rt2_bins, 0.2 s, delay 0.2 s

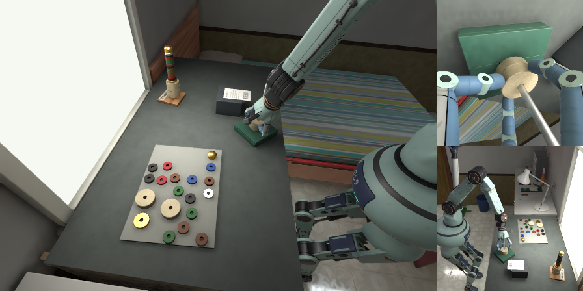R 408 -150 65, 14 -37 -92, 31 -86 40, 44, tips 0 -16 133, 33 16 148, -34 16 148. Base. Camera 445 460 573, 12 -66 -74, -97 -24 5

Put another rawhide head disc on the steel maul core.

0 128 128 128 128 128 128 135 128 128 128 133 131 129 123 131 129 128 128 128
